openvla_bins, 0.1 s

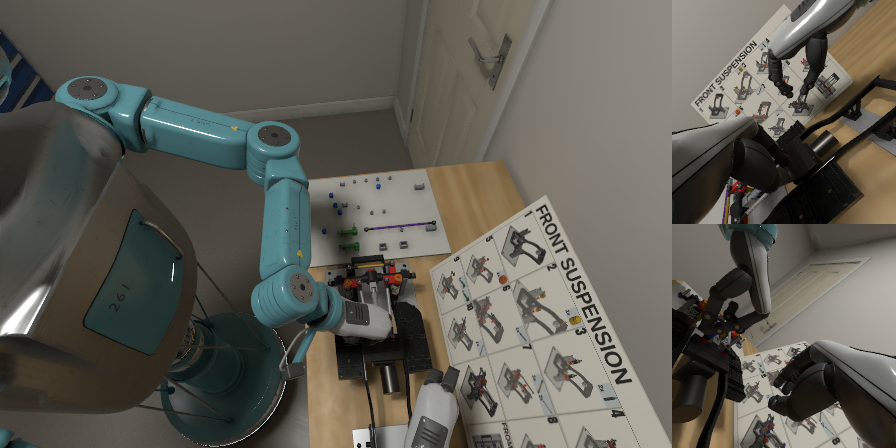R 159 255 526, 41 8 91, 28 -96 -4, 12, tips 15 33 124, 21 60 125, 4 60 125. L 57 204 601, 10 55 83, -99 11 4, 0, tips 11 -40 123, 18 -42 121, 6 -43 71. Base. Camera 732, -6 -55 -83

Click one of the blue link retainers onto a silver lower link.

128 128 128 128 128 128 32 128 128 128 128 128 128 128 128 128 128 128 128 128 128 128 1 129 121 124 130 134 124 128 128 126 128 128 128
